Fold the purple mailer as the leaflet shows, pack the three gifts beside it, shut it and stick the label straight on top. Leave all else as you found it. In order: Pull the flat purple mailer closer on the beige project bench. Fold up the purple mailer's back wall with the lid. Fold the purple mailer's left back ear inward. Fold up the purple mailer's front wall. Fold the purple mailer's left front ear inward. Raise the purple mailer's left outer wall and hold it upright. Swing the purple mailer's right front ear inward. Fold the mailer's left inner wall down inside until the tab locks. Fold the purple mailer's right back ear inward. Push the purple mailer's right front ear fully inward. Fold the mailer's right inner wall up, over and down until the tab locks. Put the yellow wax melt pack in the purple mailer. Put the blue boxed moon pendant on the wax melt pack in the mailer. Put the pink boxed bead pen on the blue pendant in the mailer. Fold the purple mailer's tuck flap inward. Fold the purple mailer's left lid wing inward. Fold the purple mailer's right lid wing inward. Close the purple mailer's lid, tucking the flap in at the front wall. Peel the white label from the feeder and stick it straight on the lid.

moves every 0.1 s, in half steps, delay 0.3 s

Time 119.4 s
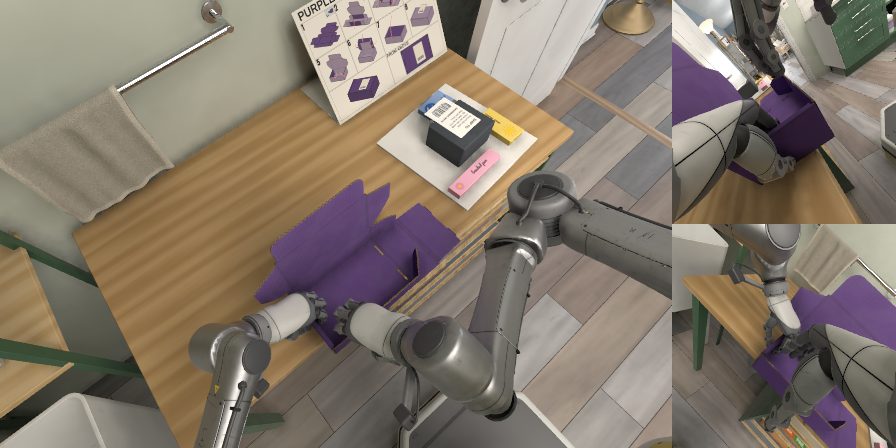C563 R495672277500600499420501560099t509493634i525609635m507609636r489609631e572647326 L463700292515598511421519442012t516464633i525436635m506436635r489436631e432647188

L506426503488498516500
L507422501485498519500t500502500
L504446501489500515500
hold
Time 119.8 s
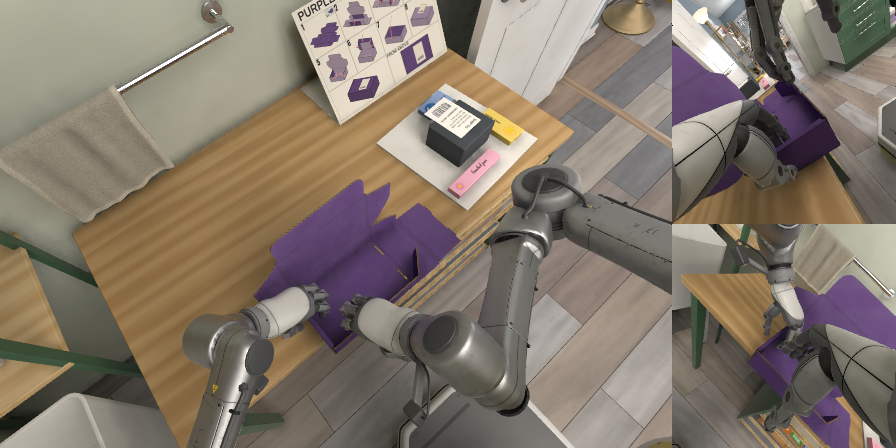C563 R495672278501600499420502560099t509493634i525609635m506609635r489609631e571647326 L463689293508599507421510439042t514479634i525421635m506421635r489420631e428638190

L503498500
hold
hold
hold
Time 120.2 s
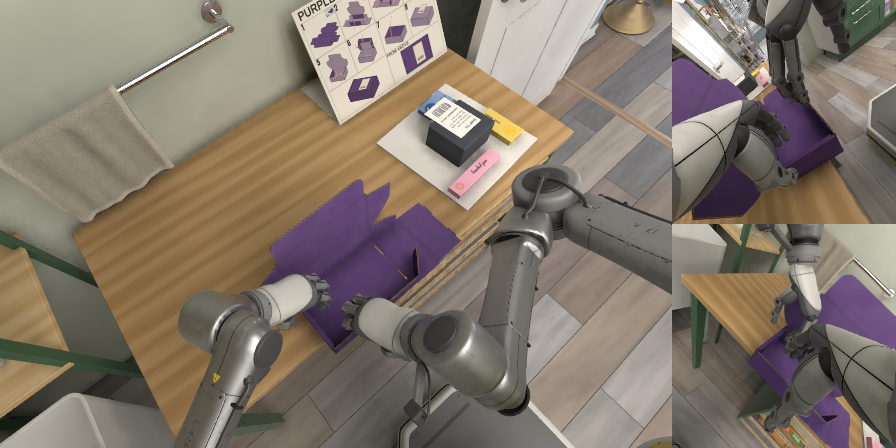C563 R495672278501600499420502560099t509493634i525609635m506609635r489609631e571647326 L463680293500600501421500439044t514480633i525419635m506419635r489418631e427633193

L504498498
R506498500 L504498498
hold
hold
hold
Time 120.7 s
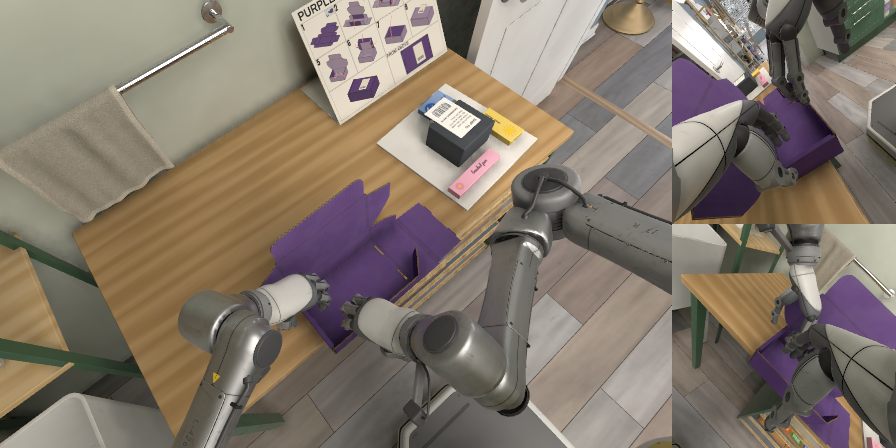C563 R495672278501600499420502560099t509493634i525609635m506609635r489609631e571647326 L463680292500600501421500439044t514479633i525419635m506419635r489418631e427633193

R524502548502484504500t501503500i500495500m500497500r500496500
R547506597503470508500t501507500i500491500m500493500r500493500
R563508624503462511500t502509500i500489500m500490500r500490500
R565508624504462514500t502510500i500490500m500489500r500489500e694450557
